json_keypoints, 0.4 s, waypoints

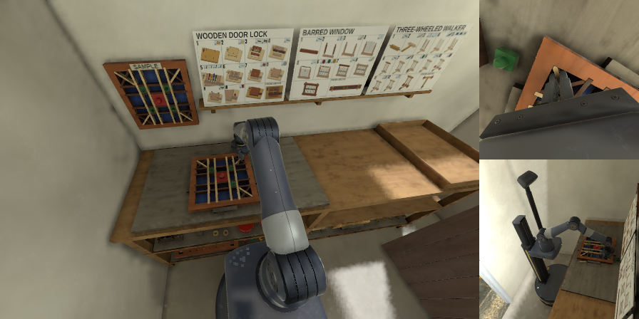R 672 37 49, 1 -1 -100, -71 -71 0, 7. Base. Head -8 48. Camera 19 142 769, 66 -10 -74, -15 -99 0
{"arm": {"points": [671.0, 37.7, 169.1, 681.6, 46.0, 49.1, 662.7, 27.1, 49.1]}, "base": [0.0, 0.0, 0.000], "head": [-0.148, 0.836]}

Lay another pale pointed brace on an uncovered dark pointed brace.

{"arm": {"points": [671.4, 38.4, 166.0, 687.1, 51.9, 46.0, 657.5, 22.4, 46.1]}}
